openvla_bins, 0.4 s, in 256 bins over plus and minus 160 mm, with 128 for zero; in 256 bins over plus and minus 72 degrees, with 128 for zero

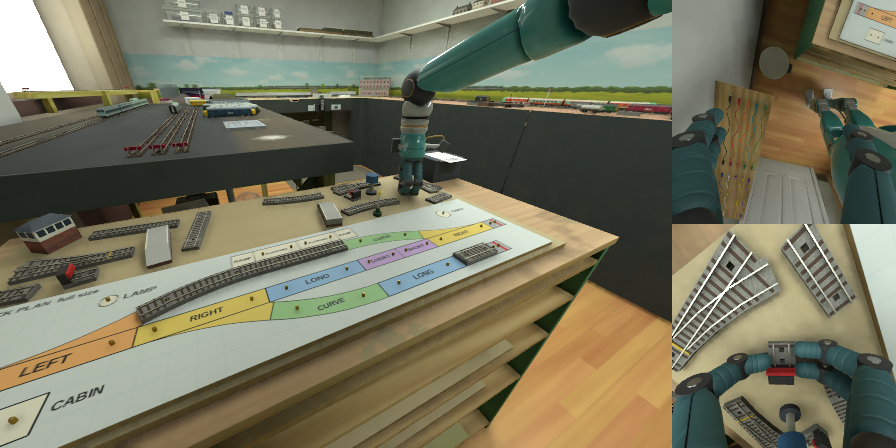R 178 -81 625, 1 88 48, -4 48 -88, 21, tips 0 -21 129, 12 17 129, -12 17 129. L -388 34 -242, 0 87 50, 79 -31 53, 126, tips 0 75 145, 12 -74 147, -12 -74 147. Base. Head -43 30. Camera 252, 0 -87 -49

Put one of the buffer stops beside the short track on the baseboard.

128 111 119 128 128 128 13 128 129 128 128 128 128 128 127 128 128 128 128 128 128 128 255 128 128 128 128 128 128 128 128 128 128 128 128 128 128
